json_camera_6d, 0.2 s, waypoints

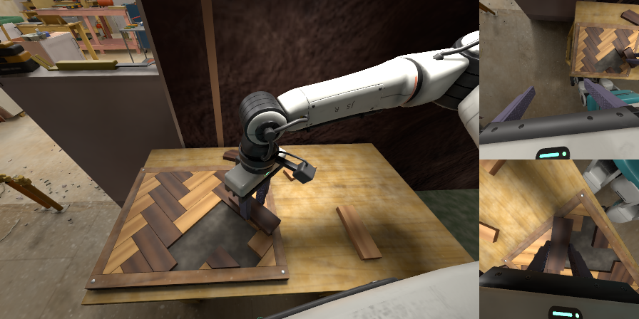R 34 120 440, 1 70 72, -71 51 -49, 45. L -436 -51 105, 0 70 72, 97 -17 17, 128. Base. Head -14 46. Camera 488, 0 -70 -72
{"right": {"position": [0.034, 0.120, 0.440], "rotation": [0.705, 0.505, -0.498, -0.710, 0.508, -0.489], "gripper": 0.045}, "left": {"position": [-0.436, -0.051, 0.105], "rotation": [-0.242, -0.698, 0.674, 0.970, -0.173, 0.169], "gripper": 0.128}, "base": [0.000, 0.000, 0.000], "head": [-0.244, 0.802]}

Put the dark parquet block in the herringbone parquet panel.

{"right": {"position": [-0.006, 0.128, 0.443], "rotation": [0.729, 0.492, -0.476, -0.685, 0.521, -0.510], "gripper": 0.035}, "left": {"position": [-0.436, -0.051, 0.105], "rotation": [-0.242, -0.697, 0.675, 0.970, -0.174, 0.168], "gripper": 0.128}, "base": [0.000, 0.000, 0.000], "head": [-0.244, 0.802]}
